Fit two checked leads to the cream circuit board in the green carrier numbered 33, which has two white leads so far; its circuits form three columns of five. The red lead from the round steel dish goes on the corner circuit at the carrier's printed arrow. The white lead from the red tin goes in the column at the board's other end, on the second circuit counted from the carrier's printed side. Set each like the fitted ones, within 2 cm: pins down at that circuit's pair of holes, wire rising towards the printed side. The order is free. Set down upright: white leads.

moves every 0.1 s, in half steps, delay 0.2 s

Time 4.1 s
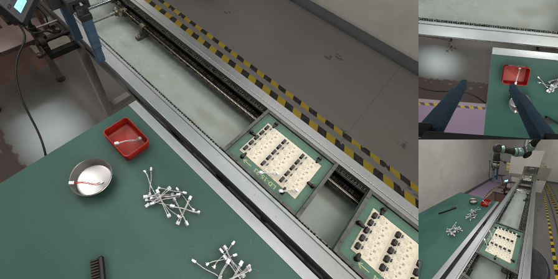C560 R442594357500600500571500430080e441535433

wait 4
Re498508499
hold
R500498500e496510500
Re494512499
Re495516497
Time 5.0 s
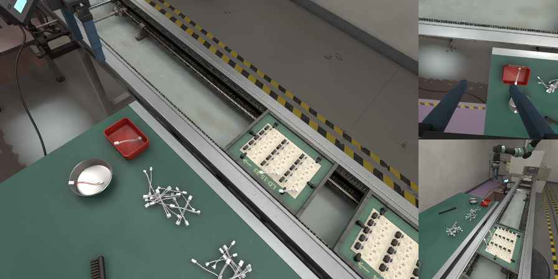C560 R442595357500600500571500430080e441536432

Re495516497
Re495516497
Re493518496
Re493520496
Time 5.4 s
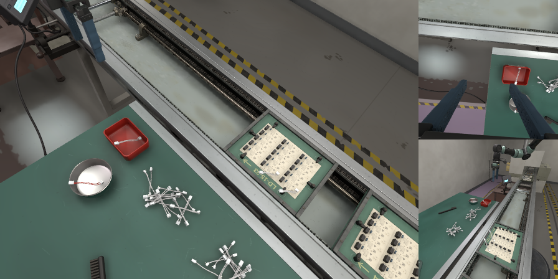C560 R442594357500600500571500430080e439539432

Re493520496
R500498500e491520495
Re492524494
Re492526494
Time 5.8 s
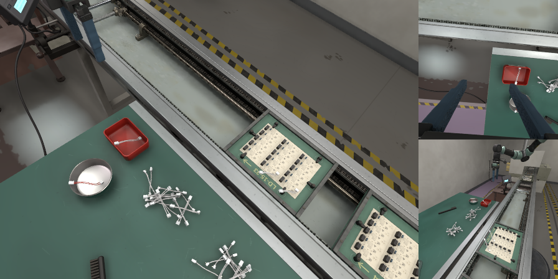C560 R442594357500600500571500430080e438543432

Re490524493
Re490524493
Re491526491
Re489526490
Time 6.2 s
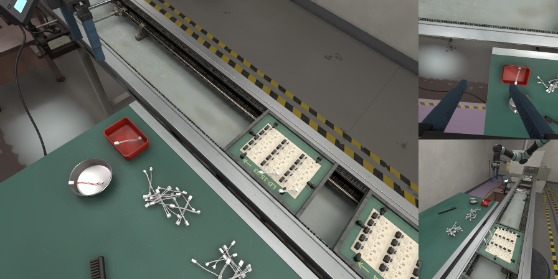C560 R442594357500600500571500430080e436549430

Re489526490
Re489524490
Re489522490
Re487518491
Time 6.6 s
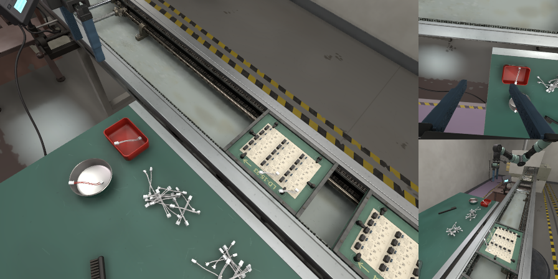C560 R442594357500600500571500430080e434554428

Re481510492
Re479506493
Re479504493
Re480504494
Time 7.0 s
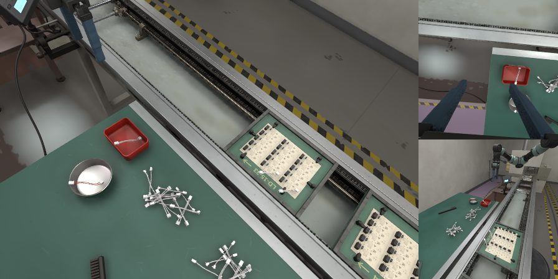C560 R442594357500600500571500430080e431558426

Re483504493
Re485504494
Re485504494
Re486504493
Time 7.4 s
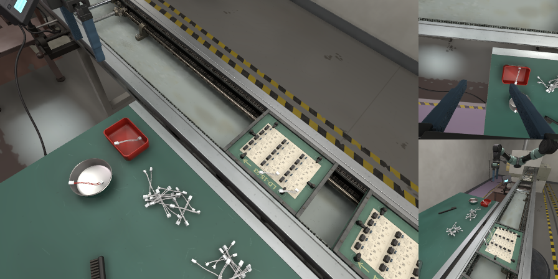C560 R442594357500600500571500430080e426559425

Re488506494
Re489504494
Re491504495
Re491504495
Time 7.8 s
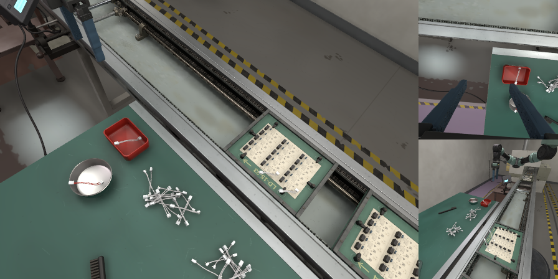C560 R442594357500600500571500430080e423560424

Re491504495
Re491504495
Re494504495
Re496504495
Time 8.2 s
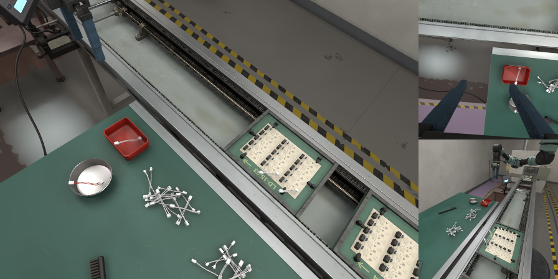C560 R442594357500600500571500430080e421561423

Re496504498
Re496502498
Re497504496
Re497506496
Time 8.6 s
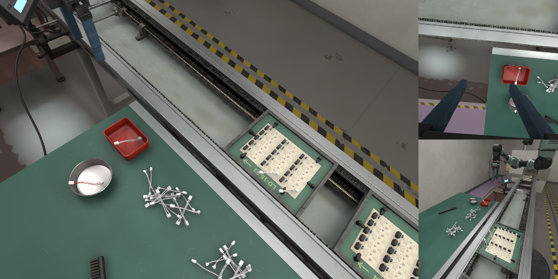C560 R442594357500600500571500430080e420562422

Re498506495
R500502500e499506497
Re499504497
Re502498501
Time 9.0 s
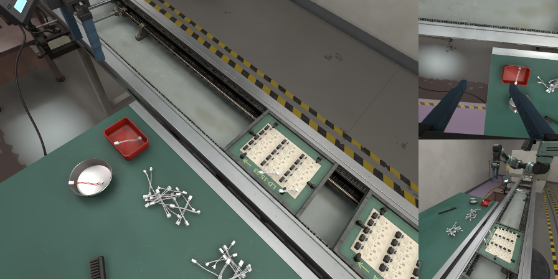C560 R442594357500600500571500430080e420563421

Re502502501
hold
Re501504498
Re502500501
